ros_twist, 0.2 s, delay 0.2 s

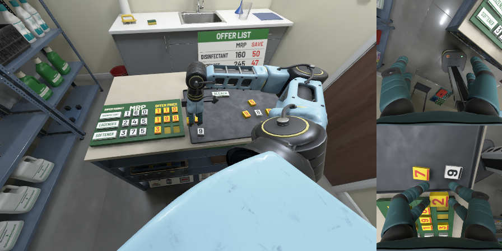R 367 -299 74, 0 0 -100, -82 57 0, 35, tips 19 -26 131, 19 25 131, -19 26 132, -19 -27 132. L 473 272 277, 0 0 -100, 0 -100 0, 112, tips 19 66 131, 19 -66 131, -19 -66 131, -19 66 131. Base. Head -40 54. Camera 109 -47 528, 45 -37 -81, -64 -77 0

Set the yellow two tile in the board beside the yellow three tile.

right_twist: {linear: {x: 0.083, y: 0.152, z: -0.036}, angular: {x: -0.01, y: -0.03, z: 0.05}}
right_gripper: {position: 0.035}
right_thumb: {thumb_x: 0.000, thumb_y: 0.000, thumb_z: 0.000}
right_index: {index_x: 0.000, index_y: 0.000, index_z: 0.000}
right_middle: {middle_x: 0.000, middle_y: -0.002, middle_z: -0.006}
right_ring: {ring_x: 0.000, ring_y: 0.000, ring_z: 0.000}
left_twist: {linear: {x: 0.001, y: 0.002, z: -0.001}, angular: {x: 0.00, y: 0.00, z: 0.00}}
left_gripper: {position: 0.112}
left_thumb: {thumb_x: 0.000, thumb_y: 0.000, thumb_z: 0.000}
left_index: {index_x: 0.000, index_y: 0.000, index_z: 0.000}
left_middle: {middle_x: 0.000, middle_y: 0.000, middle_z: 0.000}
left_ring: {ring_x: 0.000, ring_y: 0.000, ring_z: 0.000}
cmd_vel: {linear: {x: 0.000, y: 0.000}, angular: {z: 0.00}}
head: {pan: 0.00, tilt: 0.00}
